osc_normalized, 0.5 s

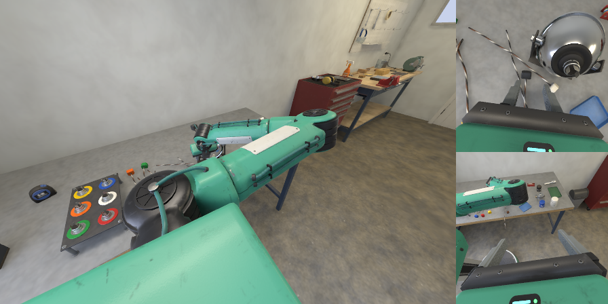R 524 -7 500, 5 77 -63, 99 3 11, 110. L 263 660 117, 3 46 -89, 100 -7 0, 47. Camera 97 77 617, 37 69 -62, 88 -48 0

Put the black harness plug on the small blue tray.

[0.000, 0.003, 0.000, 0.000, 0.000, 0.000, -1.00, -0.077, 0.086, -0.327, 0.019, 0.003, 0.097, 0.14]
